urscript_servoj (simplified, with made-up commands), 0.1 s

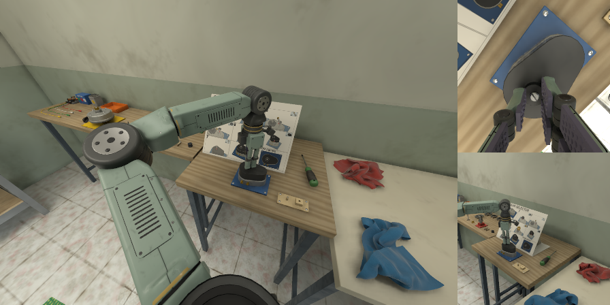R joints -46 110 81 104 68 93 12, 691 -75 953, 0 0 -100, -95 -30 0, 17. Torso joints 615. Base. Camera 242 1 1357, 78 1 -62, 1 -100 0
servoj([-0.8110, 1.9232, 1.4100, 1.8148, 1.1876, 1.6305, 0.2173])
rq_move(220)
set_torso([0.615])
set_base([0.000, 0.000, 0.0000])

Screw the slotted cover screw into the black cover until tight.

servoj([-0.8147, 1.9294, 1.4102, 1.8153, 1.1844, 1.6283, -0.3210])
set_torso([0.614])
